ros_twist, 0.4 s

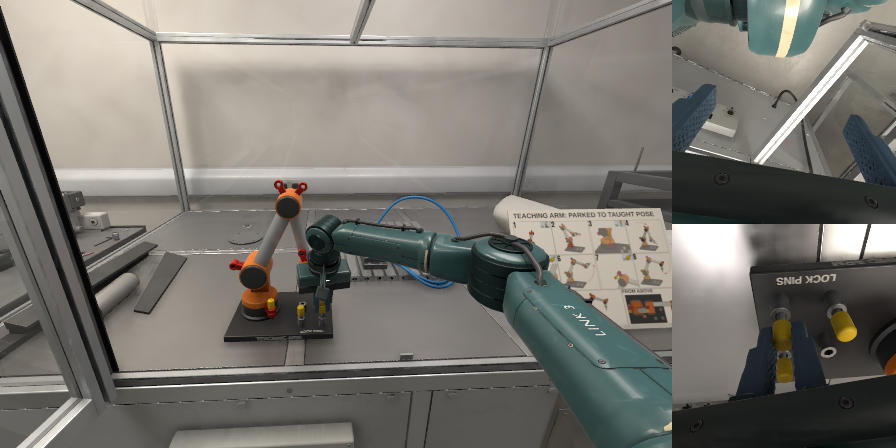R 633 -237 71, 26 -5 -97, 19 98 0, 15. L 152 209 418, 1 11 -99, 11 99 11, 110. Base. Head -24 19. Camera 114 -39 463, 86 -39 -32, -41 -91 0

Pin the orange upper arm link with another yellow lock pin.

right_twist: {linear: {x: -0.019, y: 0.007, z: 0.085}, angular: {x: -0.16, y: -0.14, z: 0.09}}
right_gripper: {position: 0.000}
left_twist: {linear: {x: 0.000, y: 0.000, z: 0.000}, angular: {x: 0.00, y: 0.00, z: 0.00}}
left_gripper: {position: 0.110}
cmd_vel: {linear: {x: 0.000, y: 0.000}, angular: {z: 0.000}}
head: {pan: 0.00, tilt: 0.00}
